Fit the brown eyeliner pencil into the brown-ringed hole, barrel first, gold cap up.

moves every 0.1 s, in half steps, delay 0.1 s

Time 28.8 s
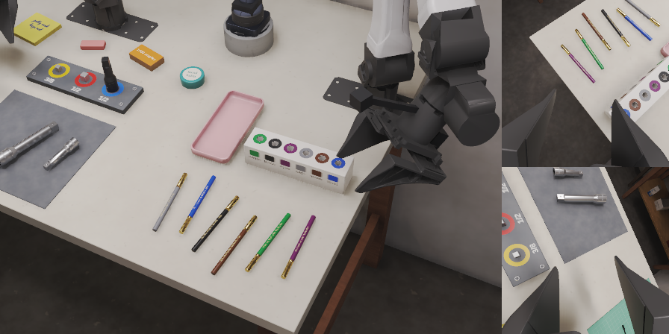C550 R374701491513578439440458432075 L524700411445580476478514597075

hold
L498490500497508495500
L492474497492520489500
L486466496486534482500
L481460493481546477500
L476470497480554473500
L473486502482556471500
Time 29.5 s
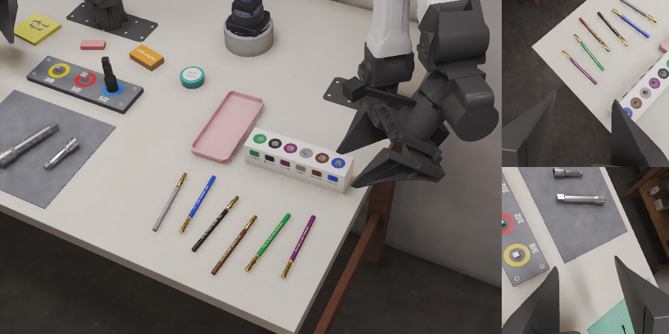C550 R374701491513578439440458432075 L522694409446581477493522597075

L475498508482558469500
L475504508482558469500
L477506505480558471500
L477508503480558471500
L478510501478558471500
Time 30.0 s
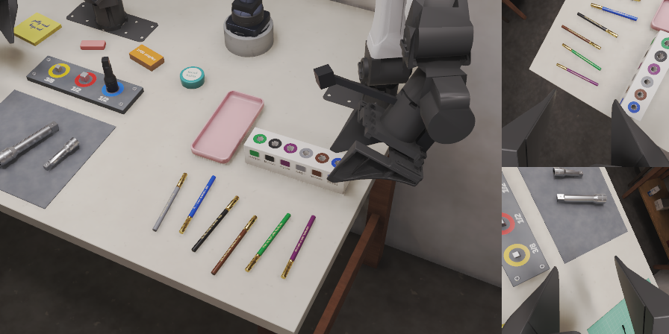C550 R374701491513578439440458432075 L516694410452586484524531592075

L478510501478558471500
L478512501478558471500
L476514499478560473500
L476516499478560473500
L476516497478560473500
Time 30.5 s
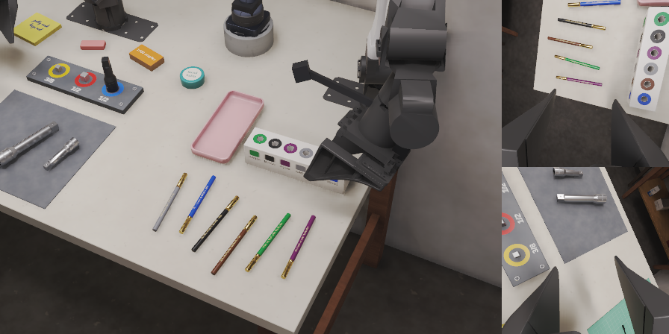C550 R374701491513578439440458432075 L511695410459590487554535576075

L476518497478560473500
L477518493476560472500
L475518490475560474500
L475520490475560474500
L473520488475560476500
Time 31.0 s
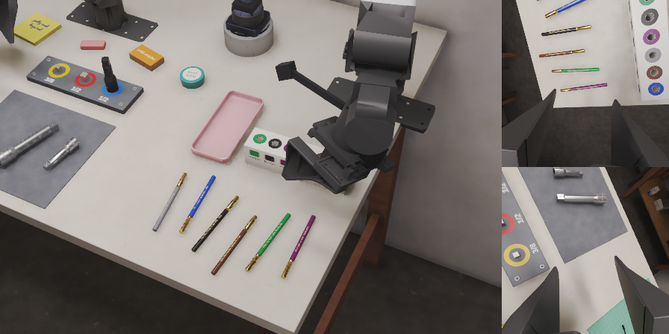C550 R374701491513578439440458432075 L506698411467594489579534552075

L472520484473560476500
L472520482473560476500
L471522480471560478500
L469522479471562478500
L467522479471562478500
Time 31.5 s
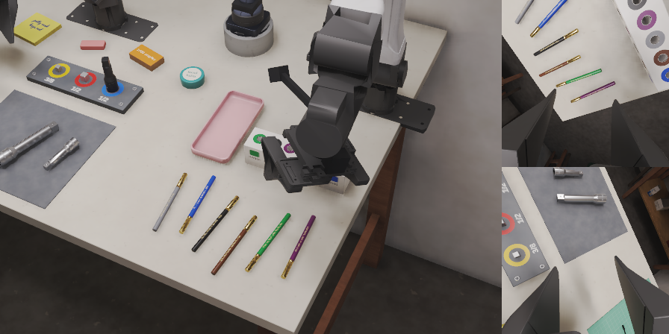C550 R374701491513578439440458432075 L501701411474596488594528521075

L465524477473562478500
L463524476473562478500
L463526476473560478500
L463528476471560478500
L461532478471562480500
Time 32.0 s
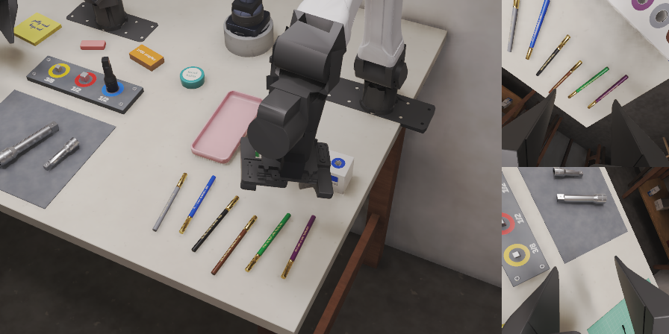C550 R374701491513578439440458432075 L495706411480597485598518488075

L459534478471562480500
L461542478473560480500
L462552480475558480500
L470552482478548483500
hold
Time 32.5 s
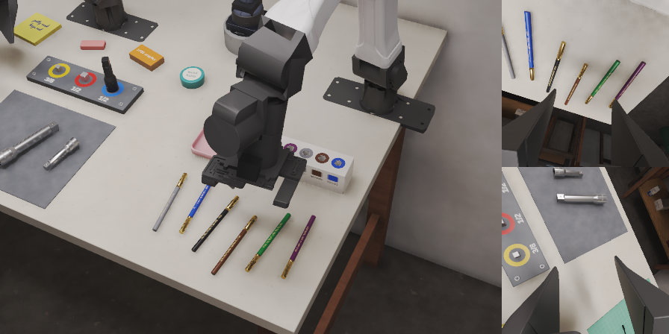C550 R374701491513578439440458432075 L489711409483596478590506457075

L493534491489522490500
hold
L501518494495508495460
L497526495497508495460
L489544492496510497465
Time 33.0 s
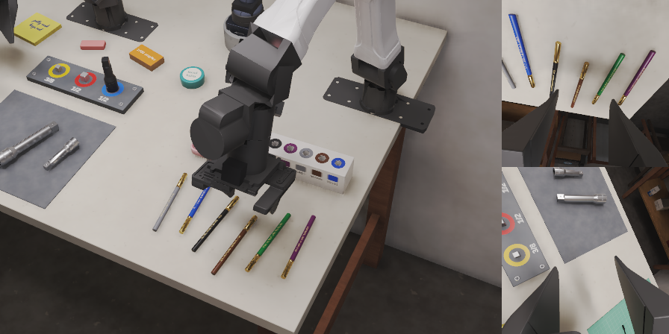C550 R374701491513578439440458432075 L488713408484595475586501450047

L485562494496512497500
L482576495499514496500
L486582498499514496500
L490576499499514496500
L492568499499512496500
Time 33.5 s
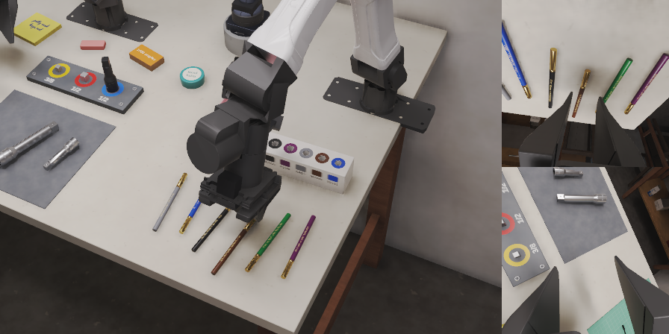C550 R374701491513578439440458432075 L486722408484596475584500445034

L494558501
L495552503500506498500
L499544506501504496500
L503536508
L505530509503502496500
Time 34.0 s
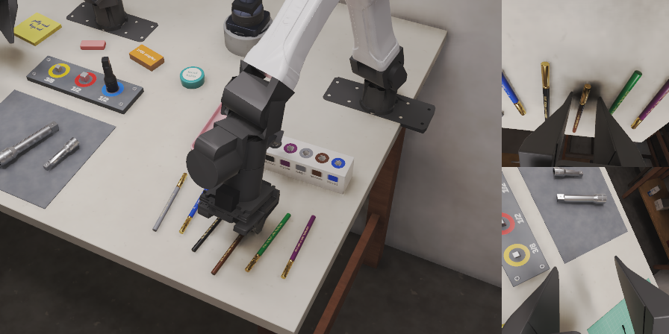C550 R374701491513578439440458432075 L486727407484595475583500443033

hold
hold
L505530511503502494466
hold
hold
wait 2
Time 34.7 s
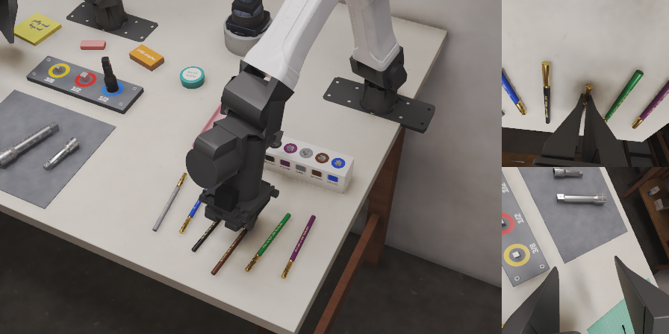C550 R374701491513578439440458432075 L486727407483595475582500443007

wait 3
L503494507503500496500
L500458500502498500500
L499426496507488505500
L499396492515476510500
L503378492521464519500
L514378500527456524500
L534390519535450523500
L545406537541448524500
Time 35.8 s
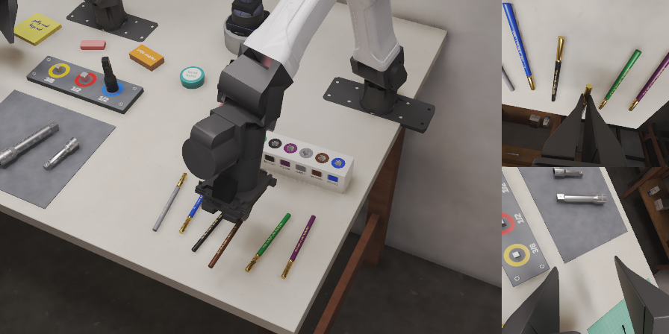C550 R374701491513578439440458432075 L485714404480595478588508454007

L544416547543446524500
L541420550543446526500
L537422550541446526500
L534424547540446528500
L532426547538446530500
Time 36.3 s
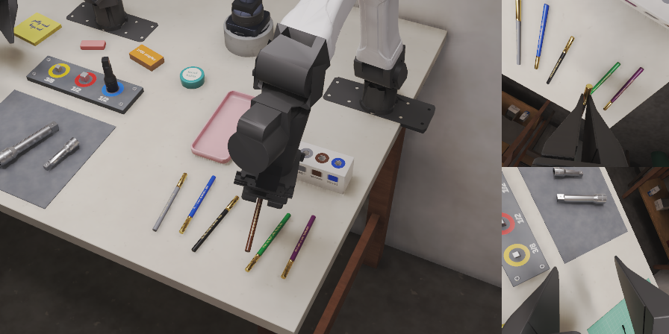C550 R374701491513578439440458432075 L494704409474596492596524483007

L532430547538446530500
L532434547538446530500
L533440553540446530500
L530448557542446528500
L528452557542446528500
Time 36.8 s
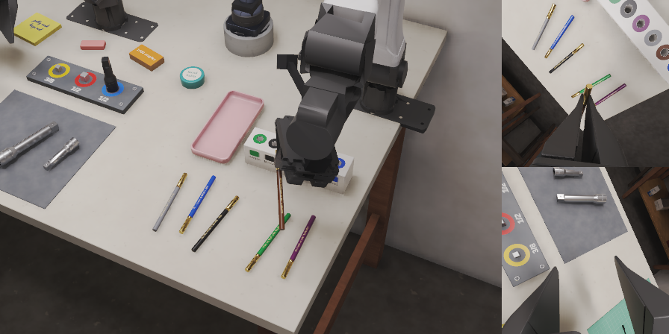C550 R374701491513578439440458432075 L500694414462592498591538515007

L525454554542448530500
L521454550540448532500
L519456547540448532500
L516456545540448534500
L512458542540448534500
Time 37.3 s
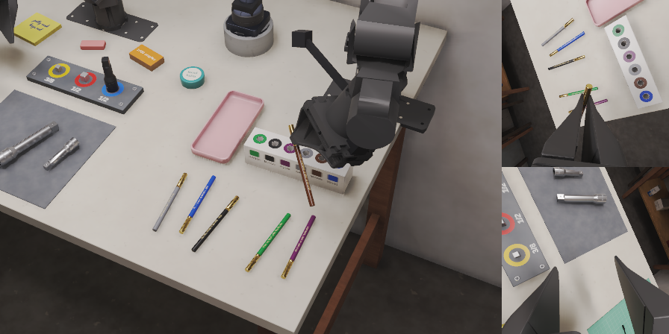C550 R374701491513578439440458432075 L506689420449586503577544547007

L510460540540448534500
L509460538539448536500
L509462536537448536500
L507462533537448538500
L508464531537448538500
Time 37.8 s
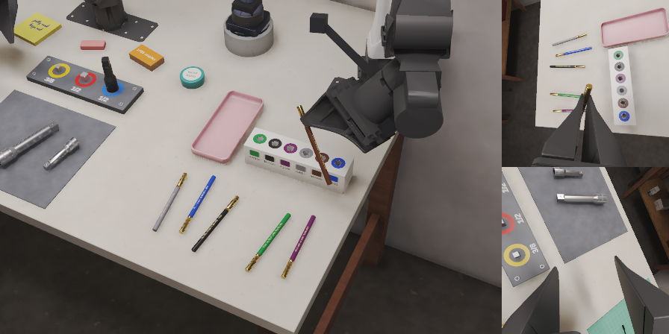C550 R374701491513578439440458432075 L509684425436577502554543573007

L506464527535448539500
L507466521535448539500
L507470519534448541500
L508472515534450541500
L506474515534450543500
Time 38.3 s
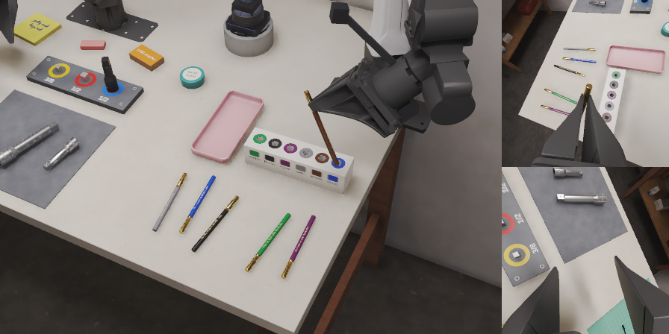C550 R374701491513578439440458432075 L512681429424565495524536590007

L506476513532450543500
L506478511532450545500
L509482509530452545500
L511486506530452547500
L514492504527452548500
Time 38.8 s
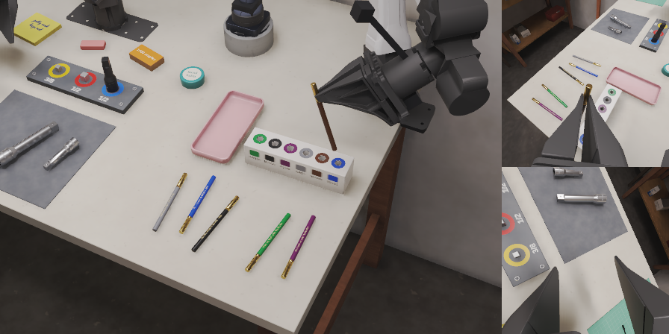C550 R374701491513578439440458432075 L513679432416551483493522597007

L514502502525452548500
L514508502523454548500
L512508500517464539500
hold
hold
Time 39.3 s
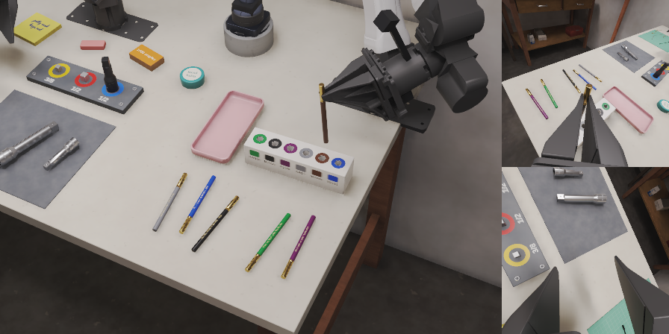C550 R374701491513578439440458432075 L515682434412536469467503594007

hold
hold
hold
L500510498493500505500
L500524498490504503500
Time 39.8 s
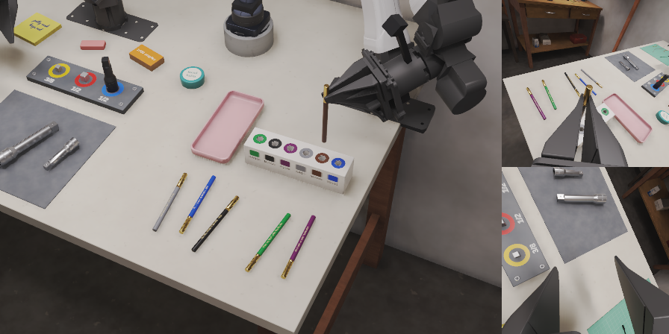C550 R374701491513578439440458432075 L516681433412532466464501593007

L500534498488506502500
L498538498490506503500
L498536498490506503500
L498530500492504503500
L498524500
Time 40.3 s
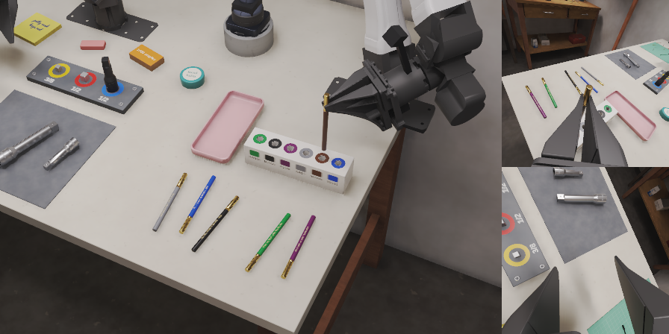C550 R374701491513578439440458432075 L516687433411531467466502594007

L498518502497502504500
hold
L496506501499502504500
L496502501
hold
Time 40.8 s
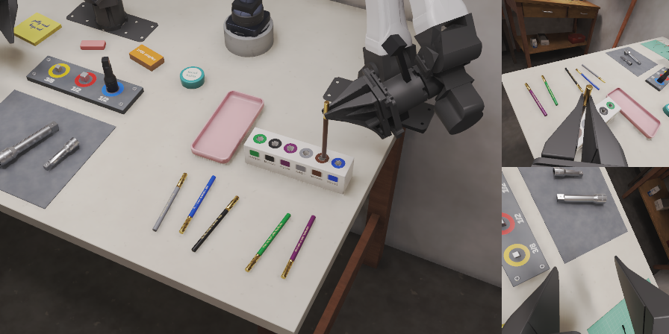C550 R374701491513578439440458432075 L516689432410531468467502594007

hold
L492506511500502500500
L490510517501504496500
L489512519501506496500
hold
L492510513
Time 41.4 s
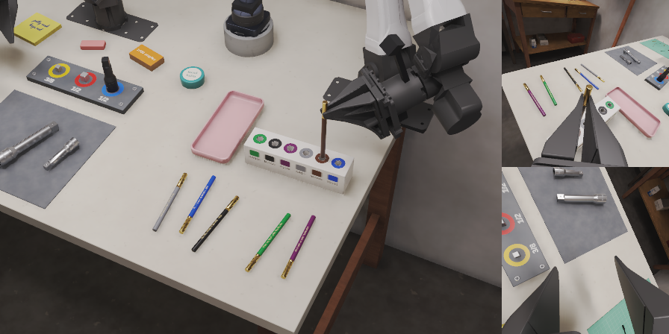C550 R374701491513578439440458432075 L515690433410531469468503595007

hold
hold
L497510506502502498500
L500510502
L500512502
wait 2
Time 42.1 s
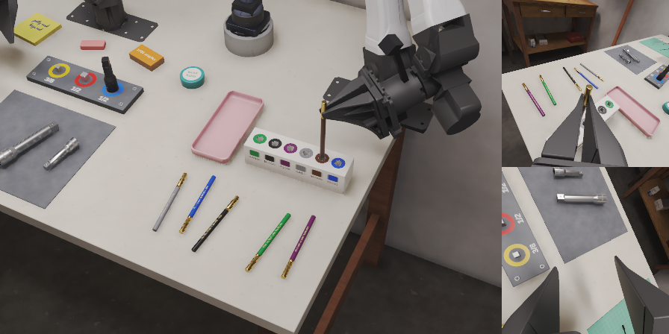C550 R374701491513578439440458432075 L515690433410531469469503595007

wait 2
L500512502
L500516500503502496500
L500520500505504497500
L500524502506504499500
L500526502508504499500
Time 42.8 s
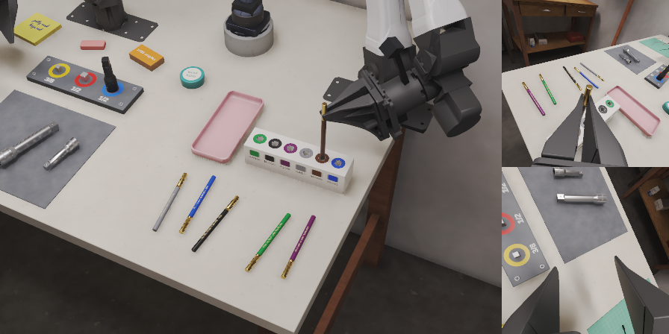C550 R374701491513578439440458432075 L515691433410532470469502595007

L500526502
L497522504506504499500
hold
L497514506
hold
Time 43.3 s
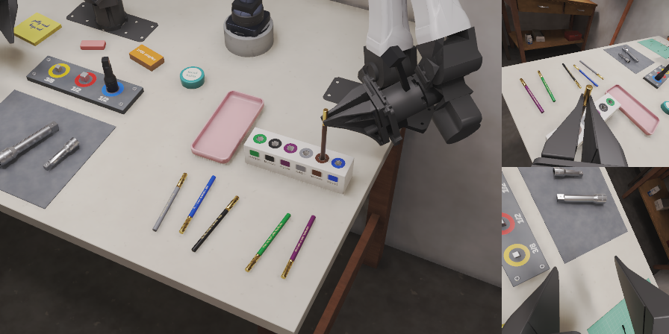C550 R374701491513578439440458432075 L516693432410531471469498595007

hold
L497518504494502499500
L500526502488502502500
L500534502486502502500
L499538504485502504500
L497534504
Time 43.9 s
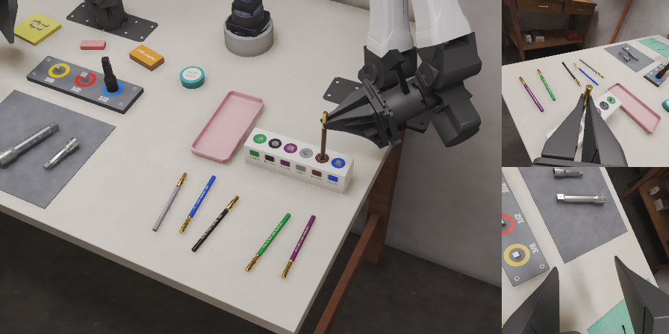C550 R374701491513578439440458432075 L516696433409531472470499595007

L497530504
L497526504490502503500
L497522504
L499518504493502505500
L499514504495500503500
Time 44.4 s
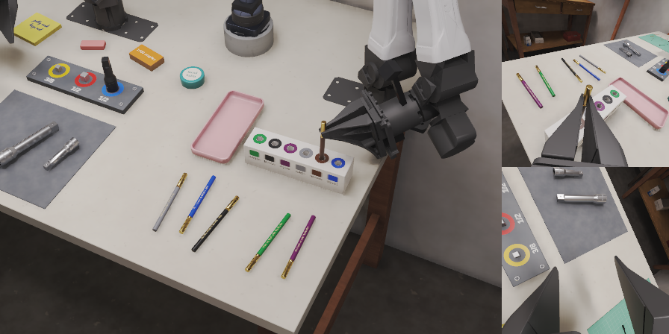C550 R374701491513578439440458432075 L516701433409529472471502596007

L499514506498502502500
L499514508500502500500
hold
hold
hold
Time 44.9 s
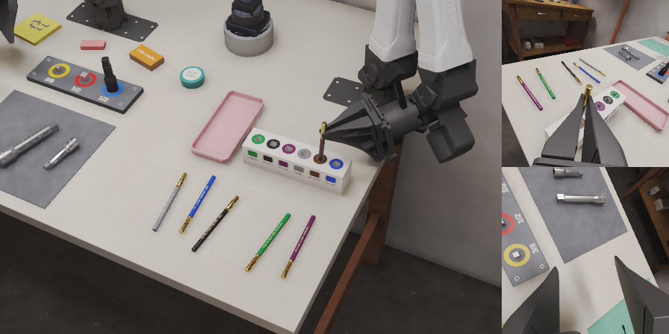C550 R374701491513578439440458432075 L516701433408525471470502595007

L497514508503502496533
hold
hold
hold
L499506504503500496535
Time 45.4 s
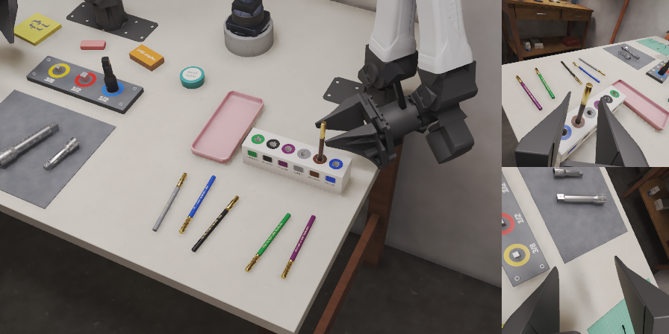C550 R374701491513578439440458432075 L516701433408526471471503596040

L502488502
L502466498502500498500
L505434495
L505406491
L503388492502498500500
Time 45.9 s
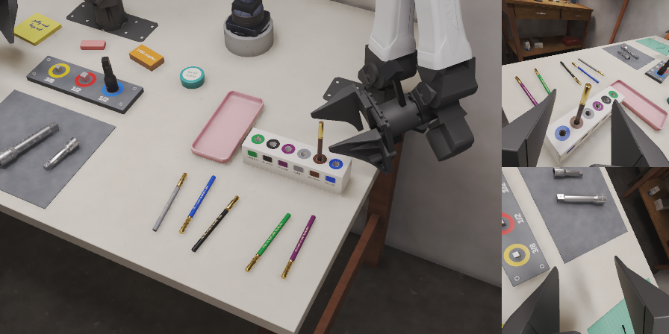C550 R374701491513578439440458432075 L516698433408526471471503596075

L500384502504498503500
L495408509
L494436511
hold
hold
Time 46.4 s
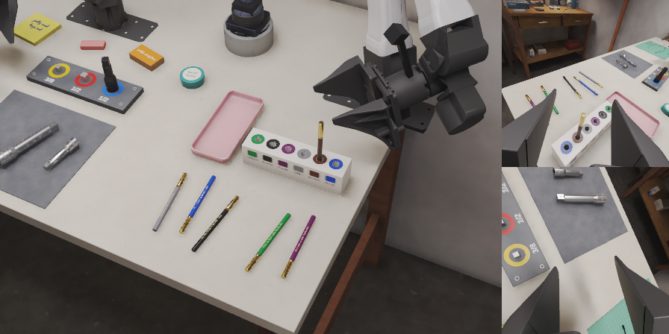C550 R374701491513578439440458432075 L516683433408527470471507595075

hold
hold
hold
L503490496
hold
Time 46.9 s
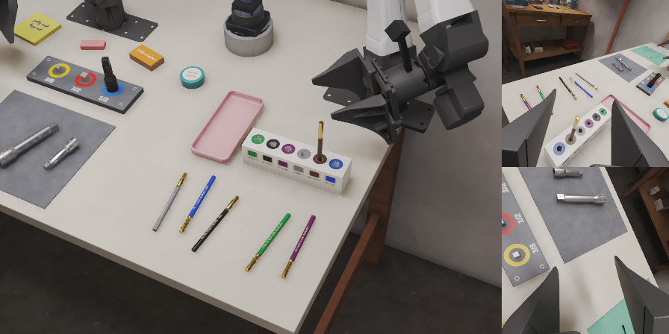C550 R374701491513578439440458432075 L515682434408526471471502596075

hold
hold
hold
hold
hold
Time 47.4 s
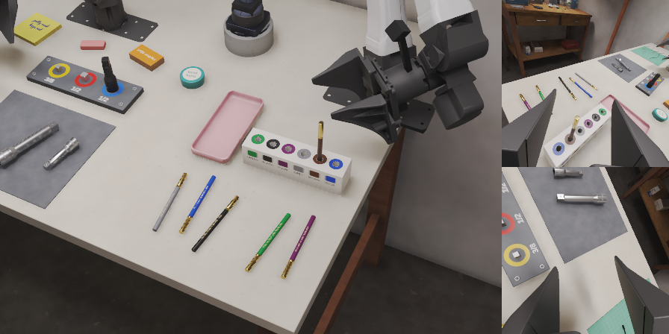C550 R374701491513578439440458432075 L515682434408526471471502596075

done
